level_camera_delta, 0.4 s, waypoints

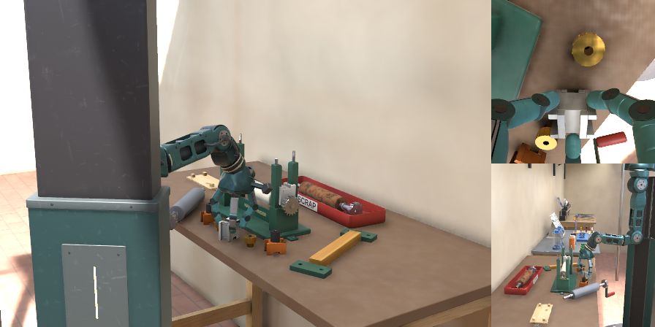R -28 530 1522, -7 100 5, -89 -4 -46, 46, tips 0 -26 153, 22 13 152, -37 21 152. Base. Camera 574, 0 24 97, 100 -1 0

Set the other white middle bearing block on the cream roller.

R500500500500500500492t500500500i500500500m512493502 B500500500
